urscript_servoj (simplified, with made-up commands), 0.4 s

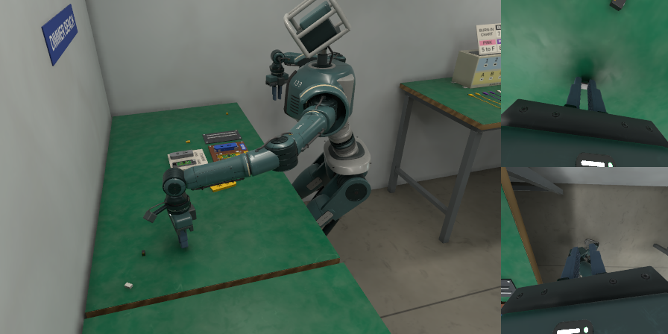R joints 99 127 -91 137 -89 99 69, 179 -458 885, 0 -1 -100, -86 -51 0, 19. L joints 87 65 -97 53 -85 82 14, 488 578 817, 0 -1 -100, 44 -90 1, 13. Torso joints 300. Base. Camera 248 1426 1560, 4 -86 -50, -100 -3 -2
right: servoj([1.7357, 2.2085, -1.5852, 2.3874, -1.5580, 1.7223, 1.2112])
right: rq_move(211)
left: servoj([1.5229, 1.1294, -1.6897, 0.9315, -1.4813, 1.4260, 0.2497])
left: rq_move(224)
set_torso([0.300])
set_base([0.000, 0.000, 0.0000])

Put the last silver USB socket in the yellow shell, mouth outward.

right: servoj([1.7358, 2.2093, -1.5856, 2.3870, -1.5583, 1.7218, 1.2102])
left: servoj([1.6004, 1.1814, -1.6736, 1.0817, -1.5172, 1.5060, 0.3425])
left: rq_move(235)
set_base([0.000, 0.000, -0.0002])
